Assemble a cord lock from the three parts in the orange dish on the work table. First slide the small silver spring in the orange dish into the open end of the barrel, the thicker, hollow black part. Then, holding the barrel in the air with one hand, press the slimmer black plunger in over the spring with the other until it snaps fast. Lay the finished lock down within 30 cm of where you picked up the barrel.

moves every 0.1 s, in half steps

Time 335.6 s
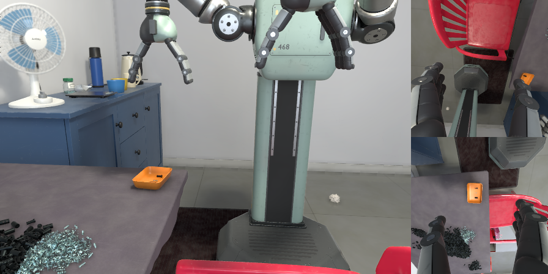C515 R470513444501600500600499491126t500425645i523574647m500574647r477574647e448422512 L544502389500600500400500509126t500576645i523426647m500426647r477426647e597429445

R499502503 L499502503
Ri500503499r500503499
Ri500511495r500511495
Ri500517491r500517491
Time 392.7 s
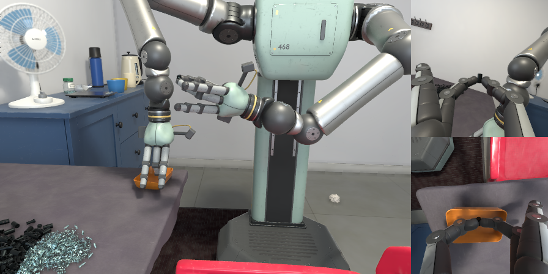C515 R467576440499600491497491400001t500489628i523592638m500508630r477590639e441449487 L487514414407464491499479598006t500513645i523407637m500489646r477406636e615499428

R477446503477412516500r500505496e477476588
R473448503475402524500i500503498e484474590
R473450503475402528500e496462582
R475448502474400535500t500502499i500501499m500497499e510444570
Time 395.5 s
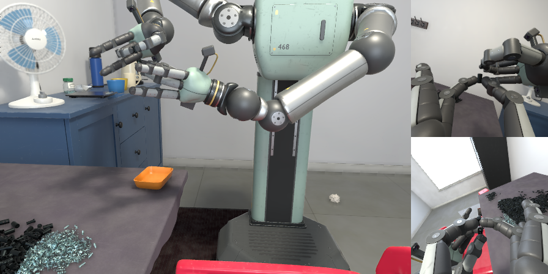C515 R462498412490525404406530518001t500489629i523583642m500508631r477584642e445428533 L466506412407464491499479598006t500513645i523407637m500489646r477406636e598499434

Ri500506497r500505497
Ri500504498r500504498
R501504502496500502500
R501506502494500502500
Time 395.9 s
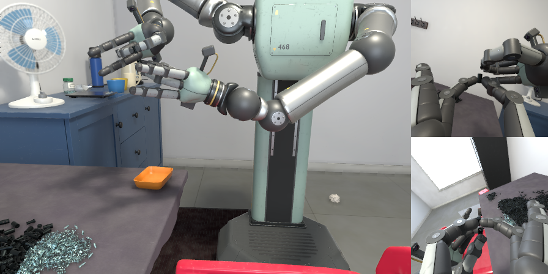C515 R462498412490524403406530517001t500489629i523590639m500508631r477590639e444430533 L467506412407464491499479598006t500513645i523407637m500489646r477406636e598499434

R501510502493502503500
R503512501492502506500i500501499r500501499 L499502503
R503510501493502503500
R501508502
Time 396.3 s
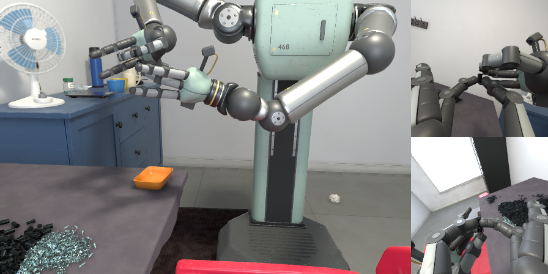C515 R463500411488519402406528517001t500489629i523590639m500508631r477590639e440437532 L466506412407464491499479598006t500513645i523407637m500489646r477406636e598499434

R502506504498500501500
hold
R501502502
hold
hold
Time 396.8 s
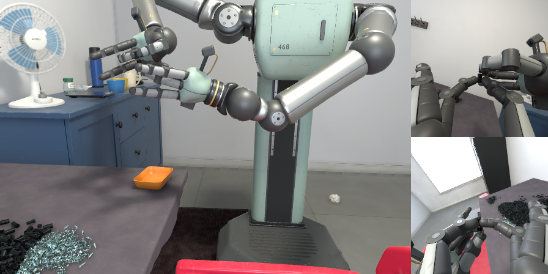C515 R463500411488518402405528517001t500489629i523590638m500508631r477591638e440438532 L466506412407464491499479598006t500513645i523407637m500489646r477406636e598499435

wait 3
R501502502
R501504502
R503506503
hold
R502506504
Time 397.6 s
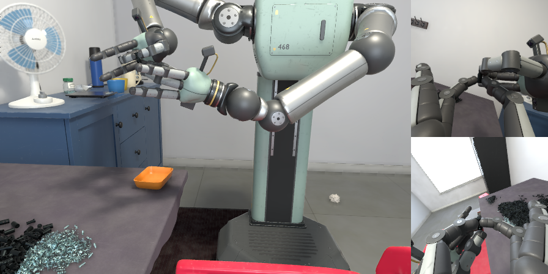C515 R463501412488518402405528517001t500489629i523590638m500508631r477591638e439439532 L466506412407464491499479598006t500513645i523407637m500489646r477406636e598499434

hold
R501506502
hold
hold
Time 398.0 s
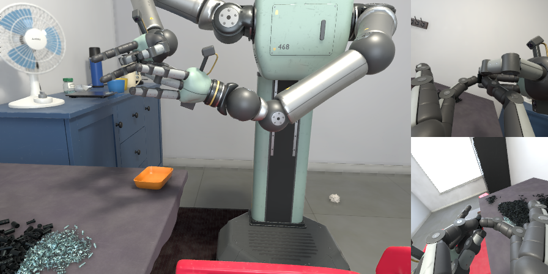C515 R463502412488518402405528517001t500489629i523590638m500508631r477591638e439440531 L466506412407464491499479598006t500513645i523407637m500489646r477406636e598499434

hold
Rt500501499m500499499
Rt500499500m500501500
hold
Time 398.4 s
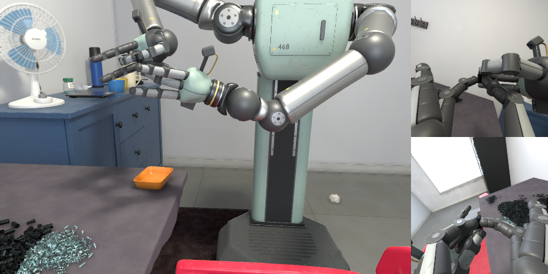C515 R463502412488518402405528517001t500489629i523590638m500508631r477591638e439440531 L467506412407464491499479598006t500513645i523407637m500489646r477406636e598499434

Rt500499500m500501500
Rt500498500m500501500
Rm500501500
Rt500499500
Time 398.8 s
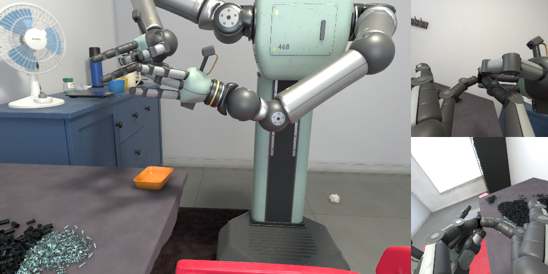C515 R463502412488518402405528517004t500487629i523590638m500509631r477591638e439440531 L466506412407464491499479598006t500513645i523407637m500489646r477406636e598499434

hold
Ri500506496m500502500r500506496
Rt500497500i500509494m500505500r500508494
Rt500493500i500509493m500508500r500509493
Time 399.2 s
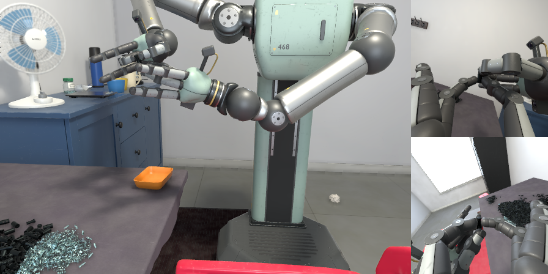C515 R463502412488518402405528517006t500487629i523595635m500511631r477595635e439440531 L466506412407464491499479598006t500513645i523407637m500489646r477406636e598499434

Rt500490500i500506495m500510500r500507495
Rt500488501i500503497m500511500
Rt500488501m500512500r500502498
Rt500489501m500511500
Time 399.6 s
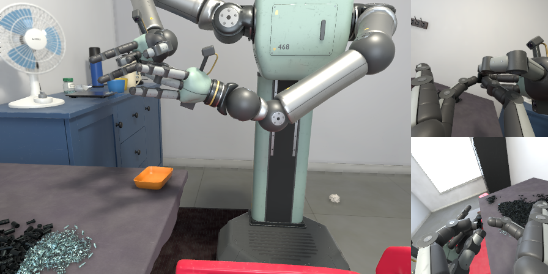C515 R463502412488518402405528517029t500476629i523598633m500523631r477601631e439440531 L466506412407464491499479598006t500513645i523407637m500489646r477406636e598499435

Rt500492500r500503498
Rr500503498
Rr500503497
hold
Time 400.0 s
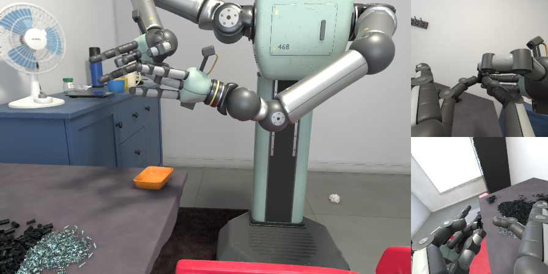C515 R463502412488518402405528517044t500468629i523598633m500530631r477602630e439440531 L466506412407464491499479598006t500513645i523407637m500489646r477406636e598499435

Rr500501499
Rr500503497
hold
Rr500503497
hold
R501502502498500490500
R501502502496498476500
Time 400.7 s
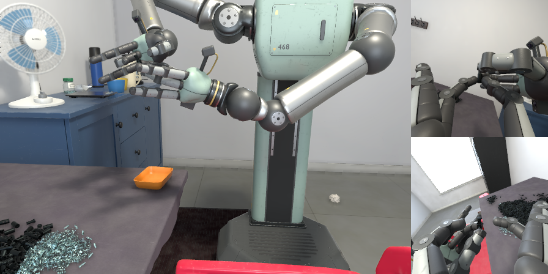C515 R463502412489518402406531517045t500467629i523598633m500530631r477600631e439440531 L466506412407464491499479598006t500513645i523407637m500489646r477406636e598499434

R500504500496494454500
R500506500494492431500
R500506500497492416500
R500506500500490409500
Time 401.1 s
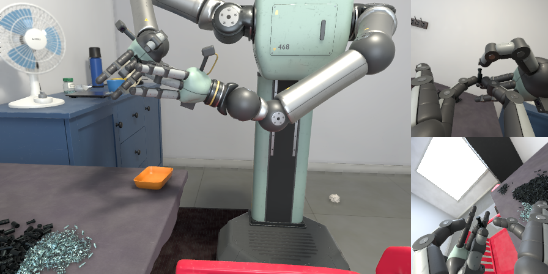C515 R464503411502517401431571511045t500467629i523598633m500530631r477600631e439440533 L466506412407464491499479598006t500513645i523407637m500489646r477406636e598499434

R500506500504488407500
R500508500506488408500e497506499
R499508498512488410500
R499508498516488415500
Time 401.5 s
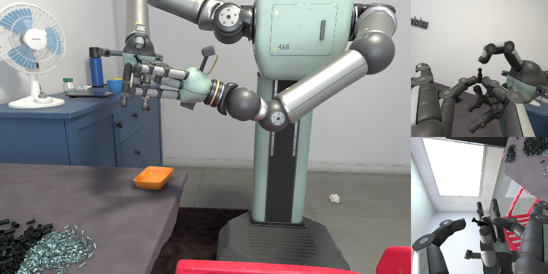C515 R464504411521513403492599512045t500467629i523598633m500530631r477600631e439442533 L466506412407464491499479598006t500513645i523407637m500489646r477406636e598499434

R500504500515490433500
R501504502511494454500
R501502502506496473500
hold
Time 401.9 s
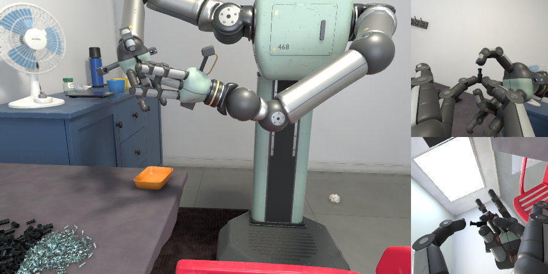C515 R465505410531511405529594520045t500467629i523598633m500530631r477600631e437445533 L466506412407464491499479598006t500513645i523407637m500489646r477406636e598499434

hold
R500502500
R501504502500502500500
R503506501502500499500
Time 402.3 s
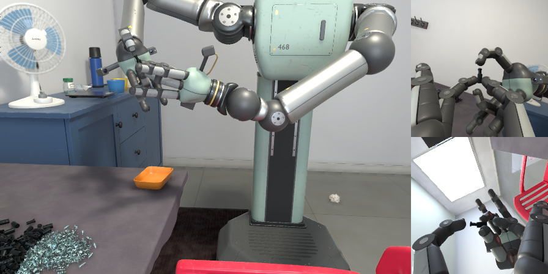C515 R465505410531511405530593520045t500467629i523598633m500530631r477600631e437445533 L466506412407464491499479598006t500513645i523407637m500489646r477406636e598499434

R503508503504500498500
hold
R501504502
R501504502
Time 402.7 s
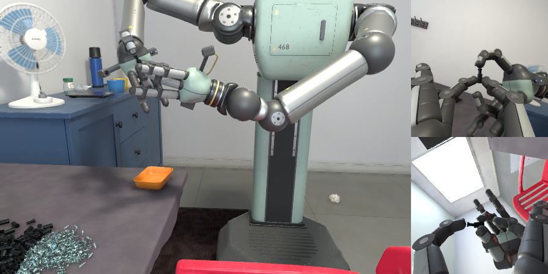C515 R465506410531512406530593522045t500467629i523598633m500530631r477600631e437445533 L466506412407464491499479598006t500513645i523407637m500489646r477406636e598499434

R503504503
hold
R503502503
hold
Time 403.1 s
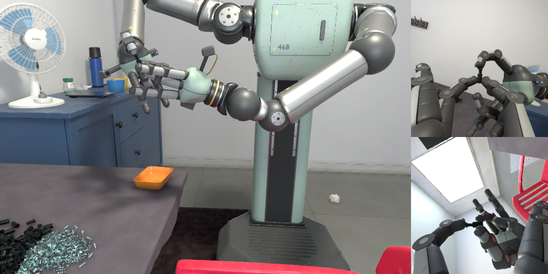C515 R465506411531512406530593522045t500467629i523598633m500530631r477600631e437445533 L466506412407464491499479598006t500513645i523407637m500489646r477406636e598499434

R503500503
hold
hold
hold
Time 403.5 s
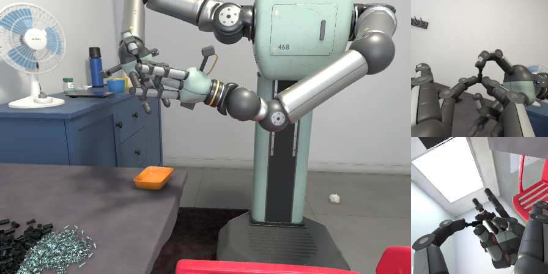C515 R466506411531512406530593522045t500467629i523598633m500530631r477600631e437445533 L466506412407464491499479598006t500513645i523407637m500489646r477406636e598499434

R501502502500500496500
R503502501499500494500i500504496m500498500r500502498
Rt500503500m500495500
Rm500495500
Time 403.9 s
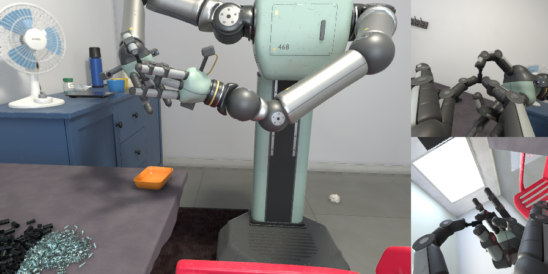C515 R466506411531511406533592522042t500468629i523598633m500528631r477600632e437446533 L466506412407464491499479598006t500513645i523407637m500489646r477406636e598499434

Rt500498500m500495499
Rm500495499
Ri500505496m500495500
Rm500495500
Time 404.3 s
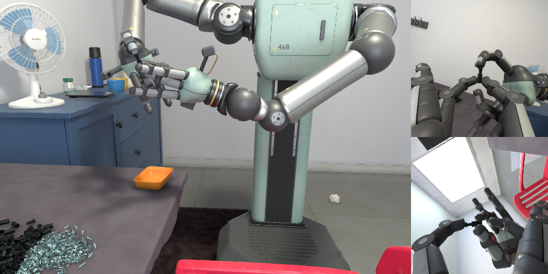C515 R466506411531511406533592522038t500466629i523599633m500522630r477600632e437446533 L466506412407464491499479598006t500513645i523407637m500489646r477406636e598499434

Rm500495500
Rm500495500
Rm500495500
Rm500495500
